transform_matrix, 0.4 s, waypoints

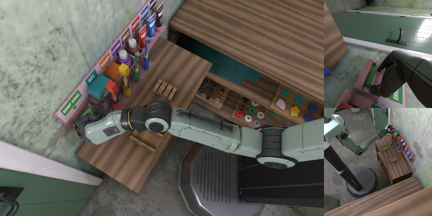R 722 -54 956, 71 -50 -50, 57 82 0, 32, tips 18 21 148, 19 92 150, 8 53 87, -13 49 77. Camera 504 155 1654, -3 -37 -93, -99 -11 7
matrix: -0.408 0.574 0.710 0.722 0.287 0.819 -0.497 -0.054 -0.867 0.001 -0.499 0.956; gripper: 0.032; thumb: 0.018 0.021 0.148; index: 0.019 0.092 0.150; middle: 0.008 0.053 0.087; ring: -0.013 0.049 0.077

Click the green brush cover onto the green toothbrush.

matrix: -0.416 0.569 0.709 0.722 0.287 0.822 -0.492 -0.053 -0.863 -0.001 -0.505 0.954; gripper: 0.042; thumb: 0.019 0.013 0.149; index: 0.019 0.099 0.150; middle: 0.008 0.053 0.089; ring: -0.013 0.049 0.079
